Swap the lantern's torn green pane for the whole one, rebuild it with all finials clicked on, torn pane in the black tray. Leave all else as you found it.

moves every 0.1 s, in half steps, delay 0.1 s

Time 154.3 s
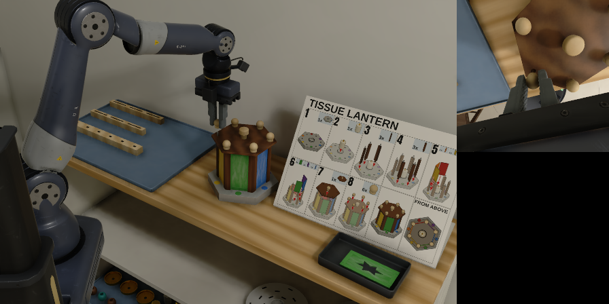C532 R494665549500600500583500444019e430578501

R499526497
R500522500500498500500
R500520500
R500518500
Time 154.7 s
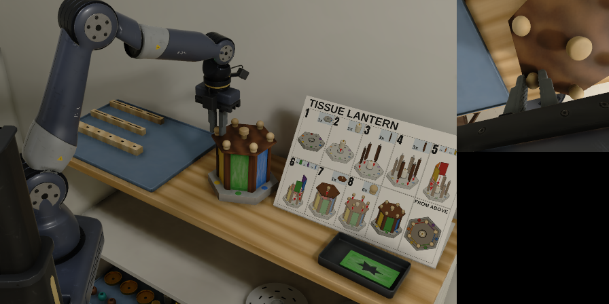C532 R494670549500600500583500444019e432579502

R499516497
R499518497
R499512497
R498504499
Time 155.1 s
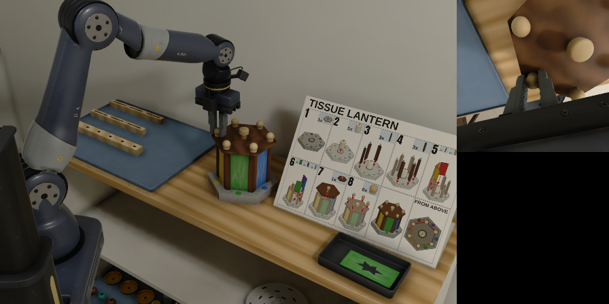C532 R494671549500600500583500445019e432579502

R498496499
R498490499
hold
hold
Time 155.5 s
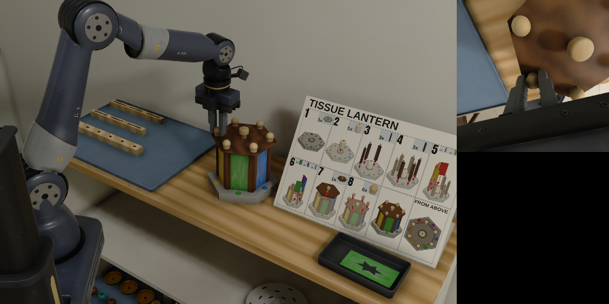C532 R494670549500600500583500444019e431578502

hold
R500502500
R500508500500500500517
hold
R499502497
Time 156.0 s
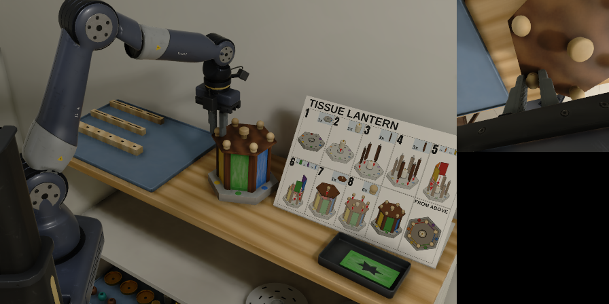C532 R494671549500600500583500444028e432579502

hold
hold
hold
R498486499
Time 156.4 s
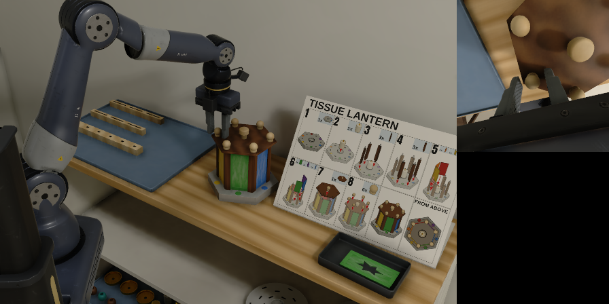C532 R494671549500600500583500444036e432579502

R498472499
R494448494
R483434486500500500524
R464434467
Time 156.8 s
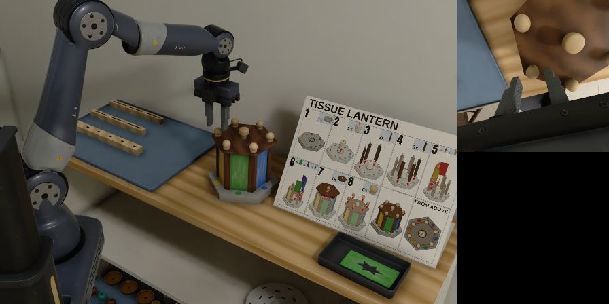C532 R493663548500600500583500444036e430577501

R447448451
R435456441
R436464439
R437466442
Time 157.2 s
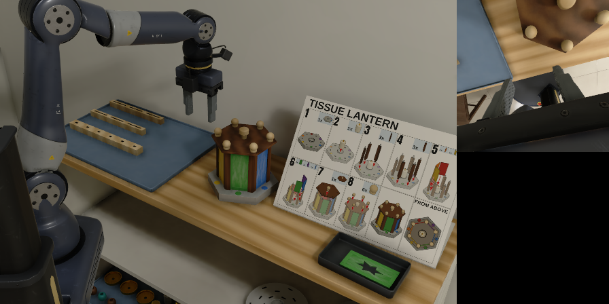C532 R481652537500600500583500445060e417571491

R443470448
R458478461
R475488475
R489494490
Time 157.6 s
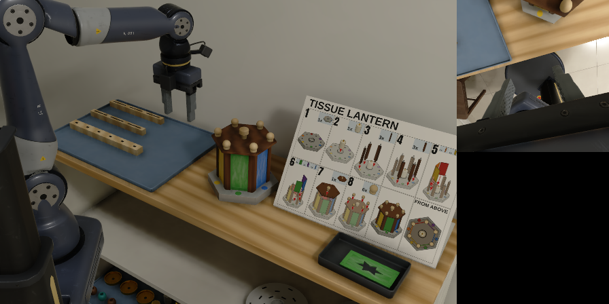C532 R471646528500600500583500444060e404568481

hold
hold
hold
hold
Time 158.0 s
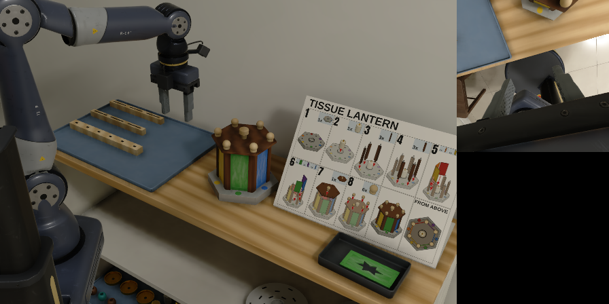C532 R470646527500600500583500444060e402568480

hold
hold
hold
hold
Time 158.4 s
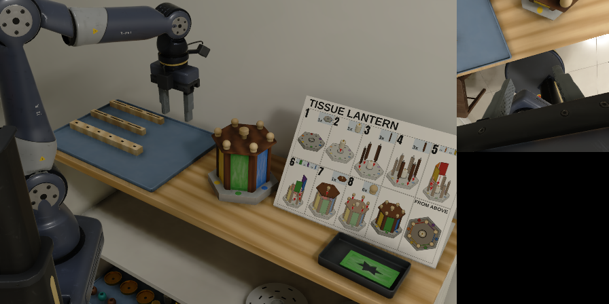C532 R470646527500600500583500444060e402568480

hold
hold
hold
hold
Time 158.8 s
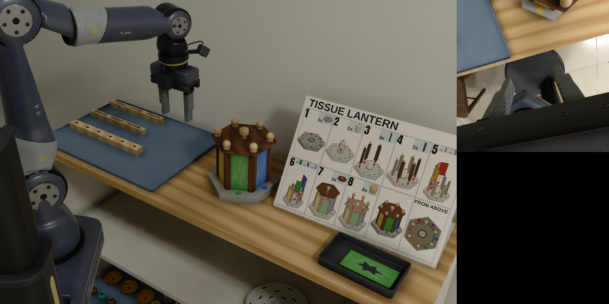C532 R470646527500600500583500444060e402568480

done
